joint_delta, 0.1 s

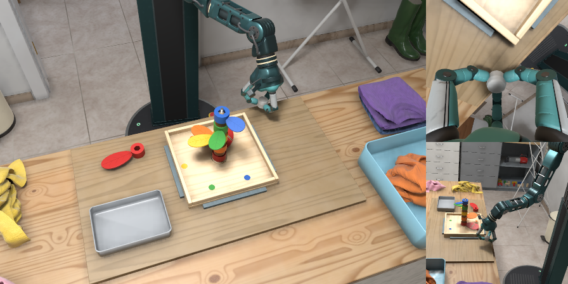R joints -37 13 77 -18 -54 -151, 449 239 53, 0 0 -100, -97 -24 0, 28, tips 0 -23 136, 18 11 136, -19 11 136. Torso joints 827. Camera 1278 -95 966, -61 13 -78, 18 98 3

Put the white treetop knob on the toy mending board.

R494501478493519512485t500507496i494493495m506494496
